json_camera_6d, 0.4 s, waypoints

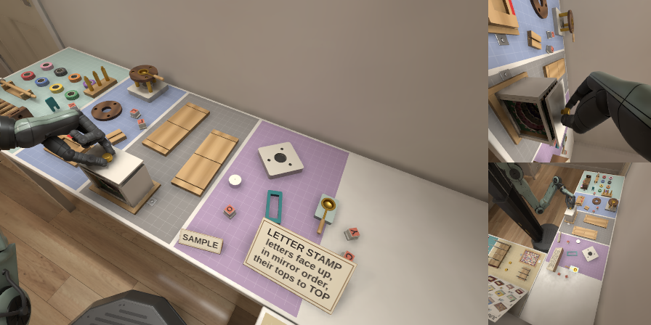R -342 -18 597, 69 56 45, 28 -79 55, 5, tips 19 39 148, 21 72 150, 9 54 76, -13 51 68. Base. Camera 619, 5 -62 -78
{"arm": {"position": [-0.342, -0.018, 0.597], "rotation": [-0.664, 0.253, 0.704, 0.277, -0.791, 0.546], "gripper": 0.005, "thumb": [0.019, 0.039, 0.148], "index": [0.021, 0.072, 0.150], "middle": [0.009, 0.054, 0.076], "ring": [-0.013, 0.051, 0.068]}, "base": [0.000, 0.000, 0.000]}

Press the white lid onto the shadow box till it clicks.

{"arm": {"position": [-0.344, -0.013, 0.604], "rotation": [-0.657, 0.245, 0.713, 0.277, -0.801, 0.530], "gripper": 0.000, "thumb": [0.022, 0.063, 0.139], "index": [0.025, 0.049, 0.141], "middle": [0.008, 0.054, 0.076], "ring": [-0.013, 0.051, 0.068]}, "base": [0.000, 0.000, 0.000]}
